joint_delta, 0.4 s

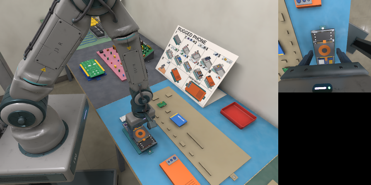R joints -13 34 0 134 -1 12 74, 403 82 862, -1 0 -100, -86 -50 0, 80. Torso joints 576. Base. Camera 380 -394 1523, 3 74 -68, 100 -4 0

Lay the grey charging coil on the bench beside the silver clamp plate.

R499521499495501484499500 B500500500
